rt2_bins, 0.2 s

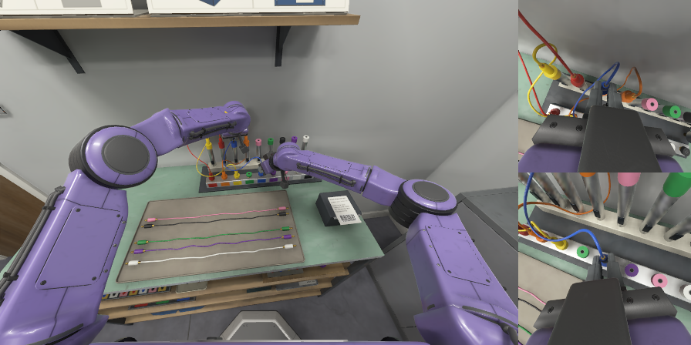R 665 -17 95, 51 38 -77, 59 -80 0, 13. L 751 108 200, 62 18 -77, 27 -96 0, 13. Base. Head 0 46. Camera 131 0 622, 70 0 -72, 0 -100 0

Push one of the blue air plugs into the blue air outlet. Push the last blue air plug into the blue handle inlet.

0 128 128 120 127 129 128 255 128 128 120 128 131 128 254 128 128 128 128 128
